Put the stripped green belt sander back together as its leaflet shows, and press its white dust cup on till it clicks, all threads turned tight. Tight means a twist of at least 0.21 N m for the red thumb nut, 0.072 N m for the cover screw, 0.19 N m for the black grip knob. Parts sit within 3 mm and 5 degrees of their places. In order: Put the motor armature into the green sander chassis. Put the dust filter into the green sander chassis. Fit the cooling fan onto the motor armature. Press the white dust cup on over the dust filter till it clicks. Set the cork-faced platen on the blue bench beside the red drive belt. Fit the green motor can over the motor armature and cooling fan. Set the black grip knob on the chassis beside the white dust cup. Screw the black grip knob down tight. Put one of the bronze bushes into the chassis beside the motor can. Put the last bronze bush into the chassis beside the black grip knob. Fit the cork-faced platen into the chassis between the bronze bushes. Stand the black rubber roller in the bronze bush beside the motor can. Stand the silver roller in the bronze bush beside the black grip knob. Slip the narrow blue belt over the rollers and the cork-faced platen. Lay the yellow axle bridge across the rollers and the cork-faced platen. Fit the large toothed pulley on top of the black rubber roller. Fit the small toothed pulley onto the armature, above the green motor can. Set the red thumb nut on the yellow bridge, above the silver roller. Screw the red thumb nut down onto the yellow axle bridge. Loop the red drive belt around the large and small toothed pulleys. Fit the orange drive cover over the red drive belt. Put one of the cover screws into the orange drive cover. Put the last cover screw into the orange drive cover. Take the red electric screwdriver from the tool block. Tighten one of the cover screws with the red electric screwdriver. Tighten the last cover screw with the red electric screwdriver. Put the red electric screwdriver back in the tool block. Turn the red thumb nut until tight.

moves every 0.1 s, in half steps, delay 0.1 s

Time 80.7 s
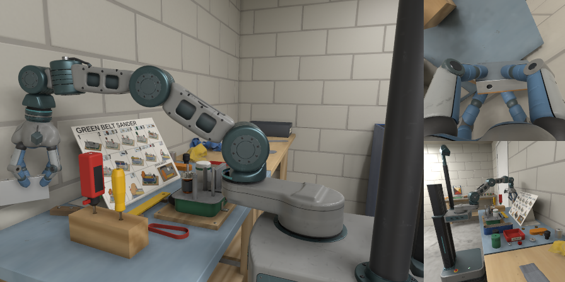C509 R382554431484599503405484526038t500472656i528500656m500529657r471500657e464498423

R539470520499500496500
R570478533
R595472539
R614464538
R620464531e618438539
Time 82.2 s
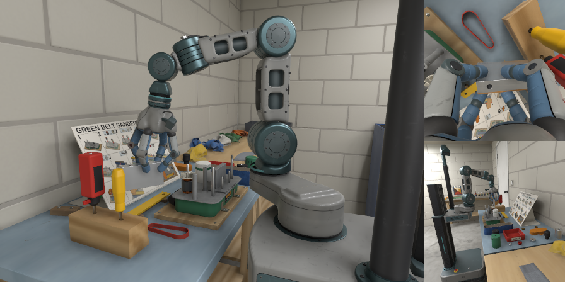C509 R464553432485599503405484526038t500472656i528500656m500529657r471500656e543468437

R605534433
R597534431e553508535
R581532435499500498500e529502534
R567534444e512496519
R545542459e497494497
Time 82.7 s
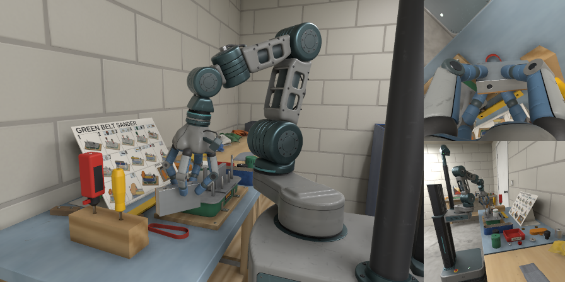C509 R488562416485599503405484526038t500472656i528500656m500529657r471500656e556469445

R525550473e486492480
R510546486e483494475
R503534495e486498480
R500516498498500500500
hold
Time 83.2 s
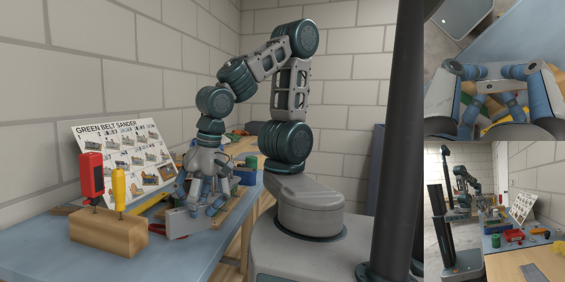C509 R491572412486599503405485526038t500472656i528500656m500529657r471500656e553468440

hold
R498526501
R496550501e473500469
R498540500
hold
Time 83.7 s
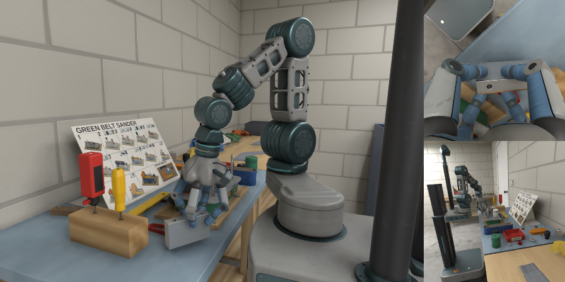C509 R491579413486599503405486526038t500472656i528500656m500529657r471500656e548468436

hold
hold
R500500500
R500504500
R500506500
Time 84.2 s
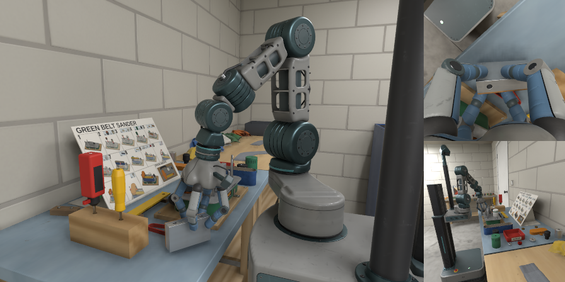C509 R491580413486599503405486526038t500472656i528500656m500529657r471500656e548468436

R500506500t500520491i467501481m499465480r534501480
R500506500i467501481m499465480r534501480
Ri466501481m499465480r534501480
R500498500i467501481m499465480r534501480
Ri467501481m499465480r534501480
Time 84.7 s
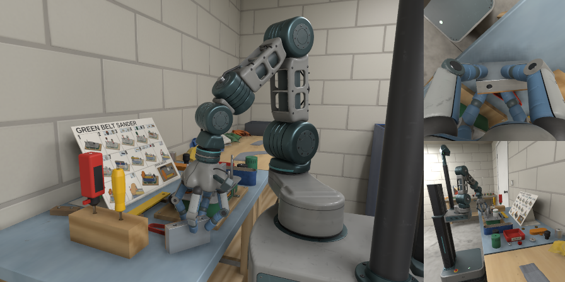C509 R491581413485599502405485526038t500472656i528500656m500529657r471500656e548468436

Ri467501481m499465480r534501480
Ri466501481m499465480r534501480
Ri466501481m499465480r534501480
Ri467501481m499465480r534501480
Rt500519491i468501482m499466481r533501481
R500500500t500509496i484501493m500483493r517501493
Rt500499500i501500500m500501500r499500500
Rt500498500i502500500m500502500r498500500
hold
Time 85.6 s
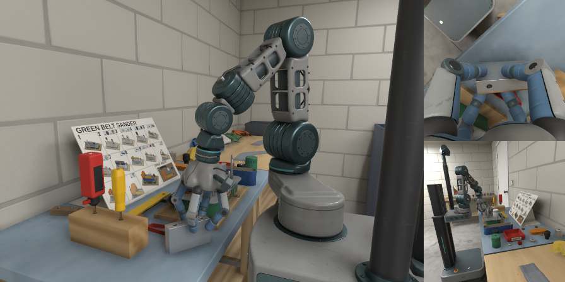C509 R491581413486599502405485526042t500470656i530500657m500531657r469500657e548468436

hold
hold
R500486500
R500466500
R500444500500498500500
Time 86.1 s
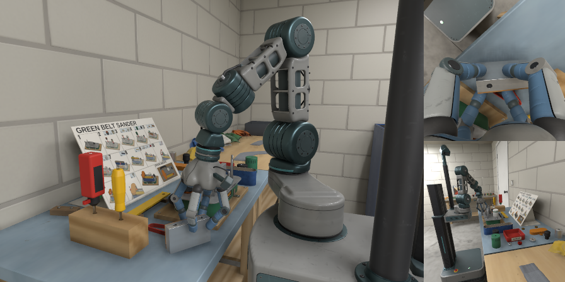C509 R491576413486599502405485526044t500469656i531500657m500532657r467500657e550468437

R500428500500492498500
R498420500499478494500i501500500
R498420501500460490500t500498500i502500500m500501500r499500500
R498424501501446488500t500498501
R498426500503440488500t500497502i502500501m500502501r498500501
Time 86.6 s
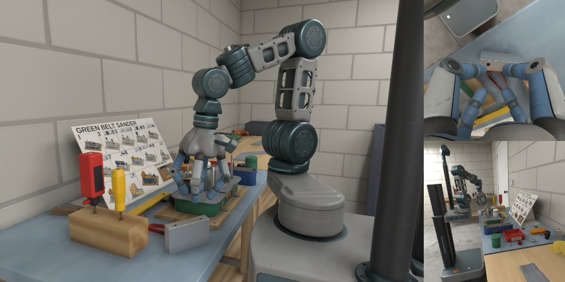C509 R491558413491600499400491501045t500468656i532500657m500532657r468500657e558468442

R498436500503444488500t500498501
R496448499505452489500
R498466500504462491500
R498484500503472495500
R500496500503482497500
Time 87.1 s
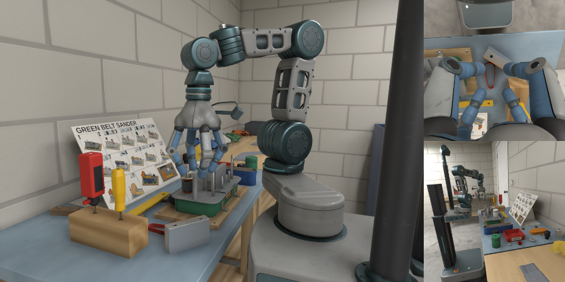C509 R491546412499600500408499462049t500466657i534500658m500534658r466500658e556468442

hold
hold
hold
hold
B500500495
B499500488
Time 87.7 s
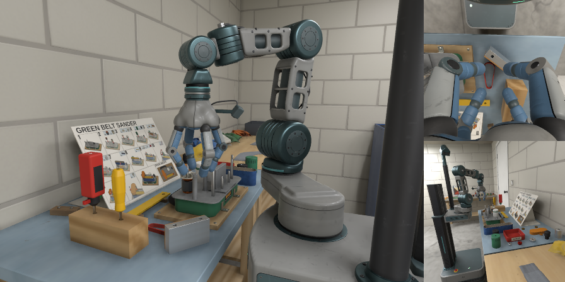C509 R491546413500600500409500459049t500466657i534500658m500534658r466500658e556468442

B497500479
B497500472
B496500464
B495500457
B495500451
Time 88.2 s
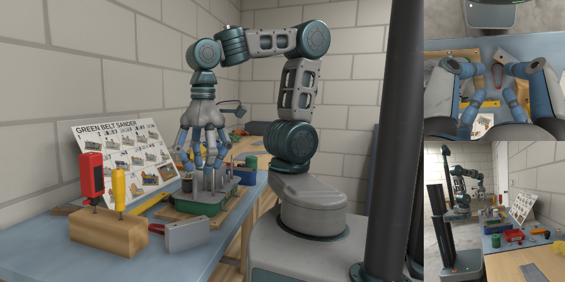C509 R495546421500600500405500470049t500466657i534500658m500534658r466500658e563468442

R501500502 B494500445
B493500439
B493500434
B493501429
B492501425
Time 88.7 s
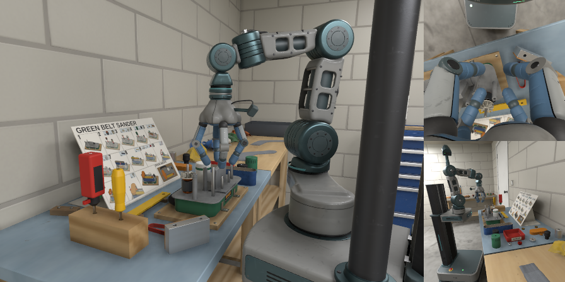C509 R508546436500600500400500493049t500466657i534500658m500534658r466500658e579468440

B491501423
B491501421
B491501419
B491501418
B491501418
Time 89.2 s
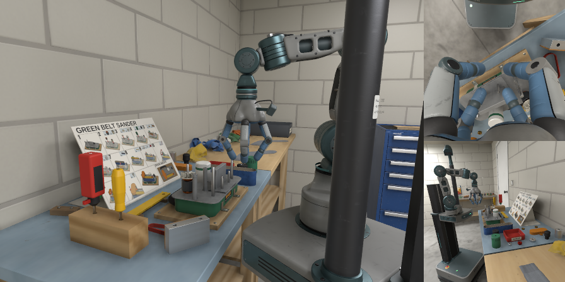C509 R528546450500600500403500524049t500466657i534500658m500534658r466500658e597468432

B491501418
B492501420
B492501422
B492501425
B492501429
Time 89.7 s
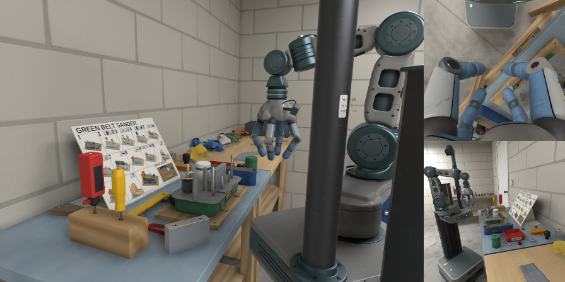C509 R554546457500600500416500554049t500466657i534500658m500534658r466500658e612468420

B493501434
B494501439
B494501444
B494501450
B495501457
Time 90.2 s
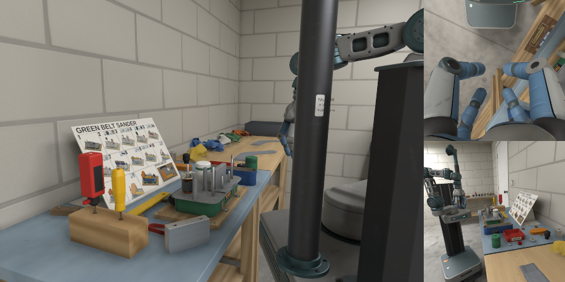C509 R570546457500600500429500570049t500466657i534500658m500534658r466500658e621468407

R498500500 B497501464
B497501471
B498501478
B499501487
R500500502 B500501494
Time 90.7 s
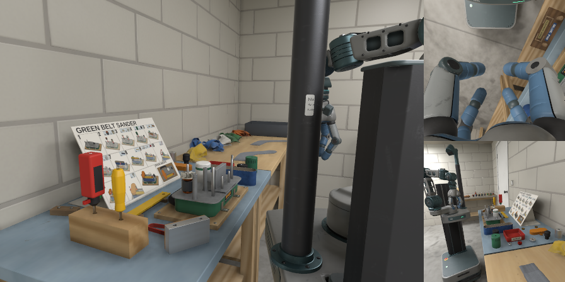C509 R578546456500600500436500577049t500466657i534500658m500534658r466500658e623468402

B504501496
B513501493
B523500486
B532500477
B540499471
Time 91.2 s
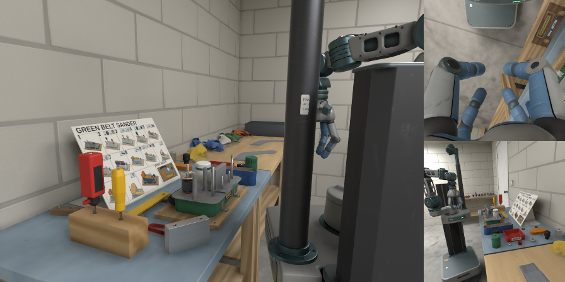C509 R581546465500600500438500578049t500466657i534500658m500534658r466500658e625468410

B548499467
B555498463
B560497461
B564497459
B567496460
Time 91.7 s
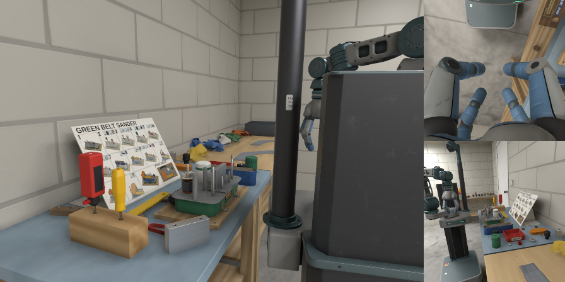C509 R596546495500600500448500585049t500466657i534500658m500534658r466500658e633468434

B568496459
B568496461
B567496464
B564497467
B559497471
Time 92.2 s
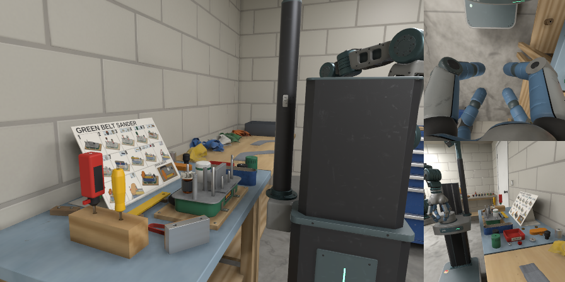C509 R619546527500600500461500592049t500466657i534500658m500534658r466500658e647468462

B553497473
B546498476
B538498483
B529498487
B519499492
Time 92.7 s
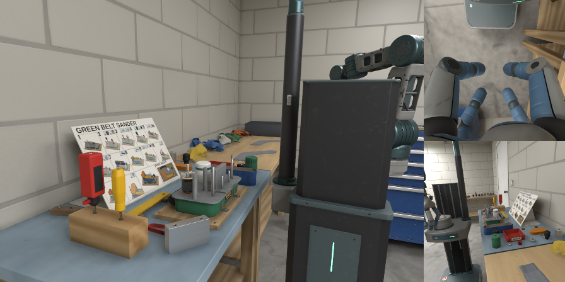C509 R637546546500600500470500595049t500466657i534500658m500534658r466500658e658468478

B510499498
B503499501
B500499506
B501499512
B502499519
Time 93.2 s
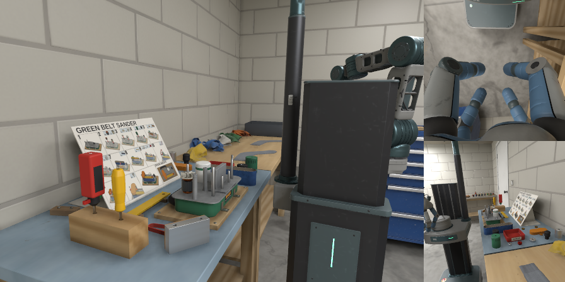C509 R636546549500600500468500595049t500466657i534500658m500534658r466500658e659468482

R500500502 B503499526
B504499534
B505499540
B505499547
R498500500 B506499552
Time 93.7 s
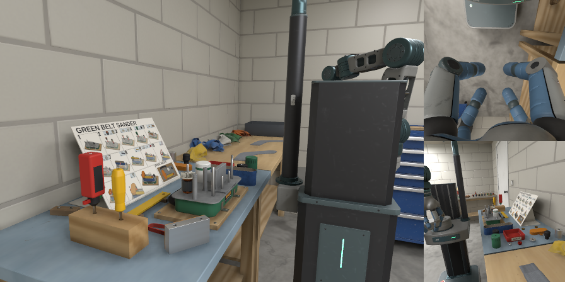C509 R625546555500600500454500589049t500466657i534500658m500534658r466500658e658468490

B507499558
B508499564
B509499569
B509499573
B509500578
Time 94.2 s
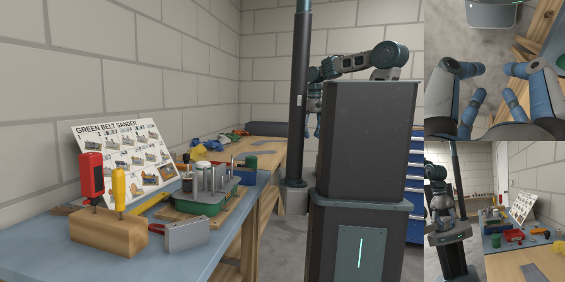C509 R609546560500600500436500577049t500466657i534500658m500534658r466500658e654468505

B510500582
B510500584
B511500586
R498500500 B511500588
B511500590
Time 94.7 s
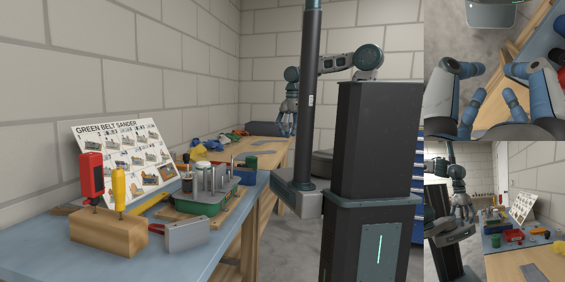C509 R582546561500600500414500552049t500466657i534500658m500534658r466500658e644468523

B511500590
B511500589
B511500589
B511500588
B511500586
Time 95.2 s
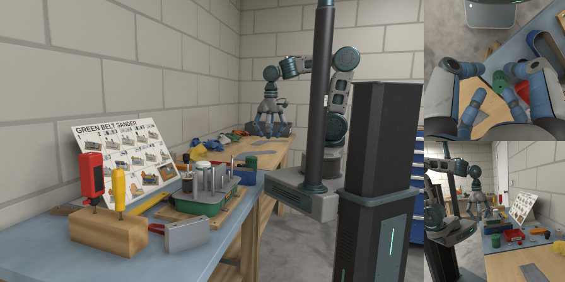C509 R557546553500600500403500522049t500466657i534500658m500534658r466500658e628468537

B511500584
B510500581
B510500577
B509500572
B509499568
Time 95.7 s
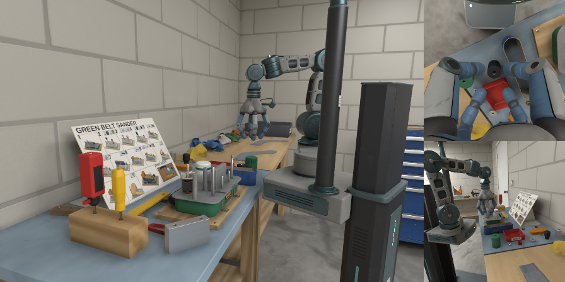C509 R540546542500600500400500497049t500466657i534500658m500534658r466500658e611468544

B508499563
B507499558
B507499552
B506499544
R500500502 B505499538
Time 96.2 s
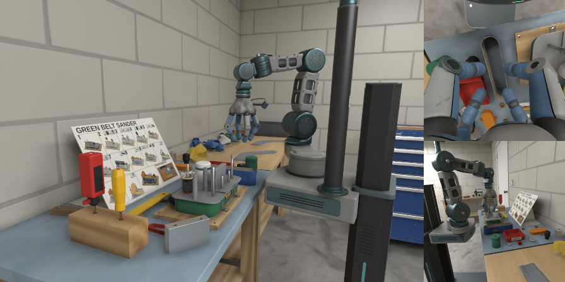C509 R529546531500600500403500478049t500466657i534500658m500534658r466500658e599468547

B505499531
B504499524
R500500502 B503499517
B502499509
hold
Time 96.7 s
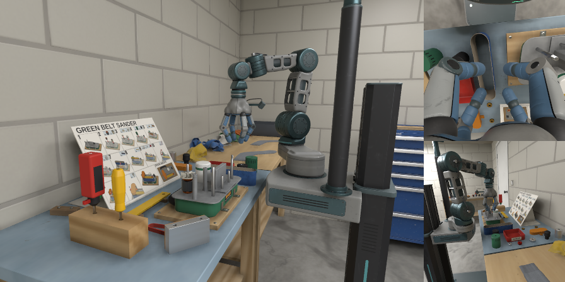C509 R525546525500600500405500470049t500466657i534500658m500534658r466500658e593468547

hold
R502500500
hold
hold
hold
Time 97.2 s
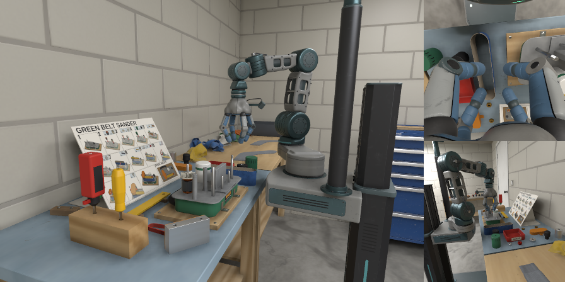C509 R526546526500600500405500470049t500466657i534500658m500534658r466500658e593468547

R506504516500502500500 B500500500
R516508535500506500500t500494500i506500500m500506500r494500500
R527512558500510500500t500489500i511500500m500511500r489500500
R535516576500512500500
R542520592500514500500
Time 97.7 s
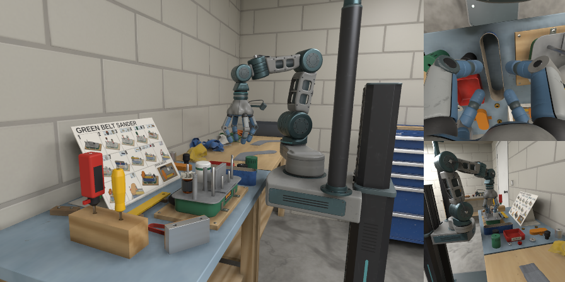C509 R531548537500600500403500476066t500457657i542500658m500542658r458500658e601469546

R544522599500516500500
R544522599500518500500
R544522599502518500500
R541520594502516500500
R539520587502514499500
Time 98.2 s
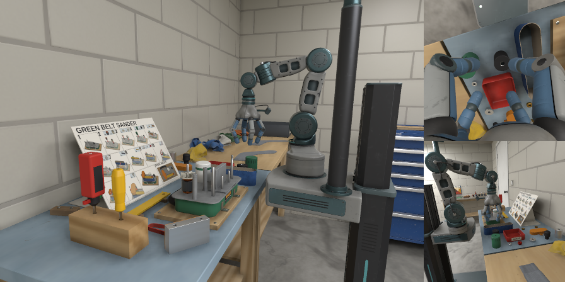C509 R542554563500600499400499490070t500455657i544500658m500545658r455500658e608469540

R532522573502512499500
R524524555502510500500
R516522537502506500500
R509518521
R504510509502502499500
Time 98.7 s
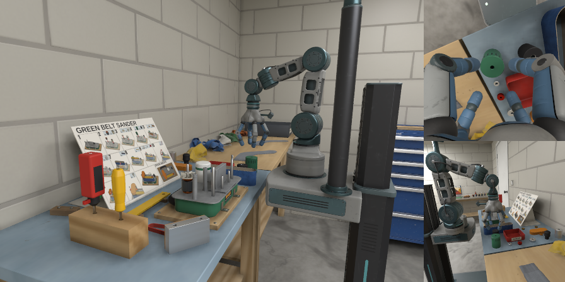C509 R548560576500600500400500497070t500455657i544500658m500545658r455500658e605468540

hold
hold
R498526500
R498554500
R500566502
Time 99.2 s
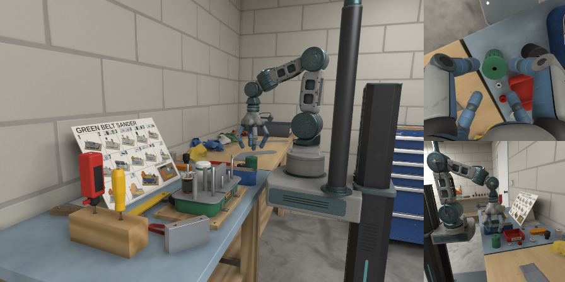C509 R548566576501600500400501498070t500455657i544500658m500545658r455500658e602468542

R500562500500500502500
R500548498
R500532500
R500516500
hold
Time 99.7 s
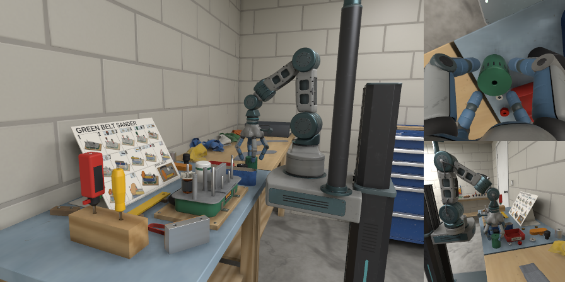C509 R549577576500600500400500498070t500455657i544500658m500545658r455500658e597468545

hold
Rt500505500i495500500m500494500r505500500
hold
Rt500505500i495500500m500494500r505500500
Rt500505500i495500500m500494500r505500500
Rt500505500i495500500m500494500r505500500
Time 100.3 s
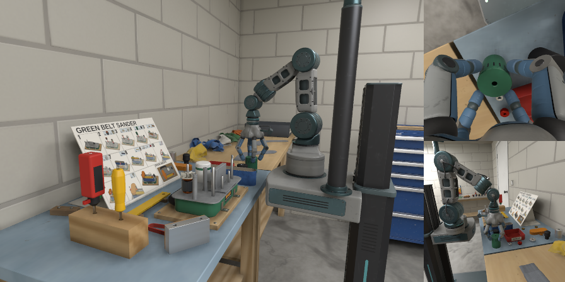C509 R548577576500600500400500498059t500460657i540500658m500539658r460500658e597468545

Rt500505500i495500500m500494500r505500500
Rt500499500i499500500m500499500r505500500
Rt500504499i493500498m500492498r506500498
Rt500514495i478500492m500478491r520500492
Rt500524490i465500483m500465482r533500484
Rt500526488i462500480m500461479r536500481
Rt500525489m500462480
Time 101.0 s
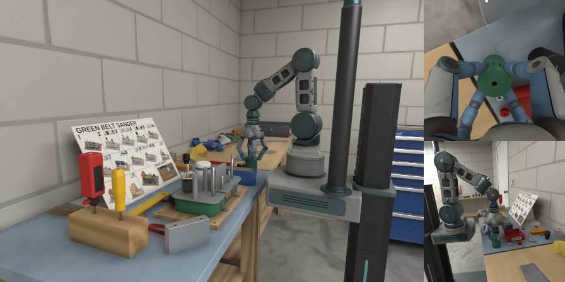C509 R548577576500600500400500498050t500465657i535500657m500534657r466500657e597468545

Ri463500481
Rt500524490
hold
R500496500
R500480500
R500458500
R500436498
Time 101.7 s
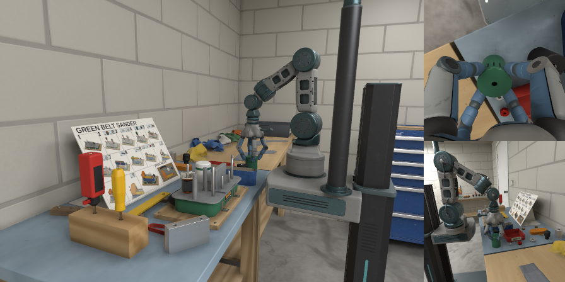C509 R548574576500600500400500498050t500465657i535500657m500534657r466500657e599468543

R497422495
R490428483
R479446466
R465462440
R452470418500502498500
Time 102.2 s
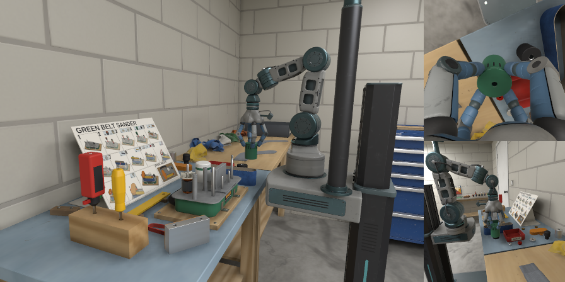C509 R544556569499600500400499498050t500465657i535500657m500534657r466500657e606468539

R443476402
R440476397
R441476395
R441476395
R439476395498502500500e436490511
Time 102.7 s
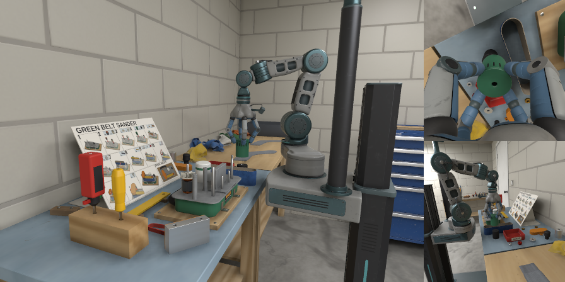C509 R531551545500600501400500499050t500465657i535500657m500534657r466500657e599469546

R439476395
R441478393
R437478394498500501500
R437478394
R441476395
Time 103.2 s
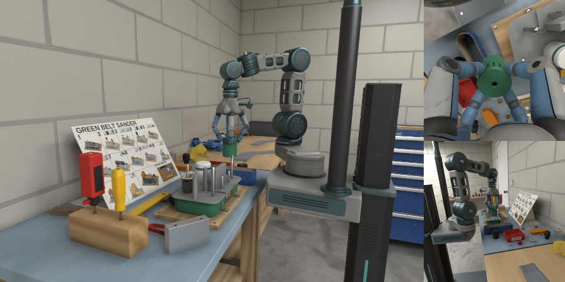C509 R514544518500600501400500500050t500465657i535500657m500534657r466500657e578468543

R439476395498502501500
R438476397
R440476397
R441476395
R439476395500500500500
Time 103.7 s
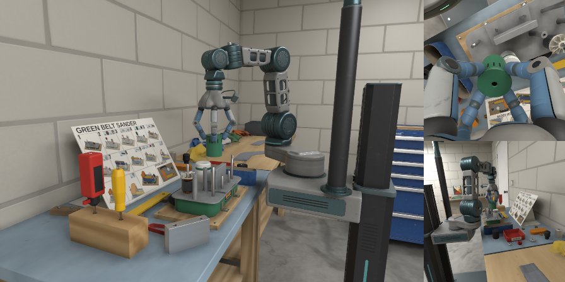C509 R499538490500600500400500502050t500465657i535500657m500534657r466500657e554470530

R440478397500502500500
R444480406
R452484417
R462494433
R473508450500500502500
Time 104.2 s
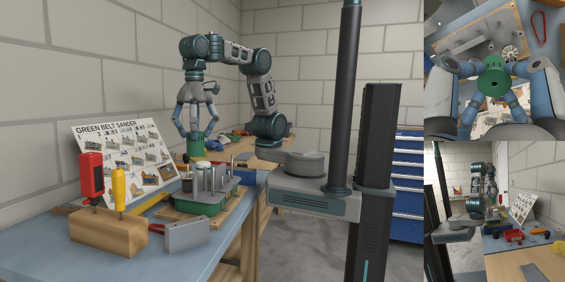C509 R484532465501600500400501503050t500465657i535500657m500534657r466500657e536474512

R484516472
R493520486
R498514493
hold
hold
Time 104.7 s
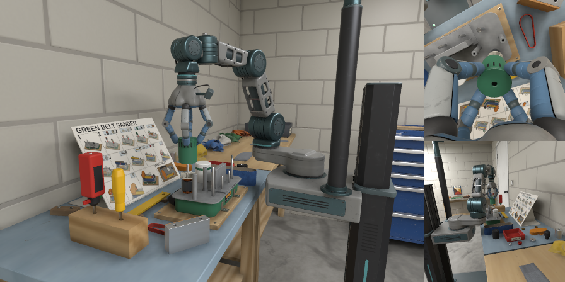C509 R481536459500600500400500503050t500465657i535500657m500534657r466500657e533476508

hold
R502510500
R502524499e501508502
R500534498e500514502
R500538500e501510502
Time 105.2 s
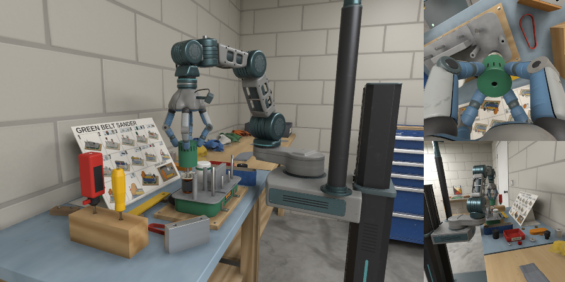C509 R481542459500600500400500503050t500465657i535500657m500534657r466500657e533477508

R500540500
R500540500498500500500
R500540500
R501538502
R500528500
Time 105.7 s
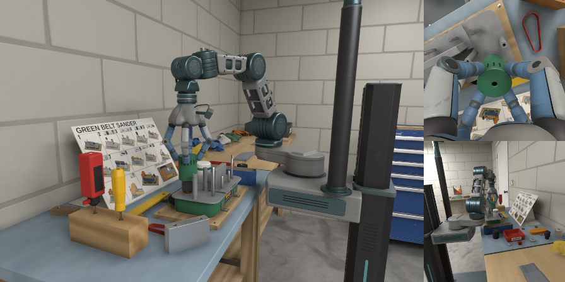C509 R481552459500600500400500503050t500465657i535500657m500534657r466500657e533479509

R500518500t500523490m501462480
R500510500m501462480
Rm501462480
Rm501462480
Rm501462480
Rm501462480
R500502500m501462480
R500506500m501462480
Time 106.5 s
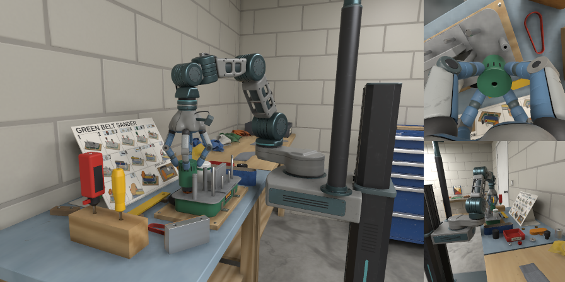C509 R481554459500600500400500503050t500465657i535500657m500534657r466500657e533479508

R500510500m501462480
R500510500m501462480
R500510500m501462480
R502508500m501462480
R502508500m502462480
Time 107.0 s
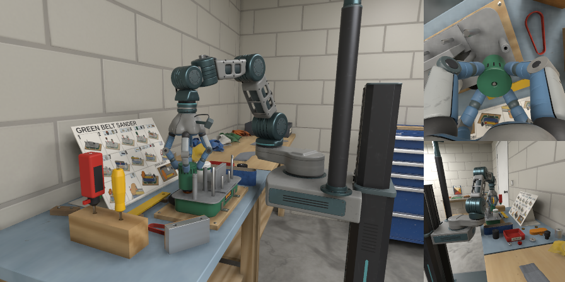C509 R481557459500600500400500503050t500465657i535500657m500534657r466500657e532479508

R500508500m502462480
R500510500m502462480
R500510500m502462480
R500510500i463500480m502462479
R500508500m502462479
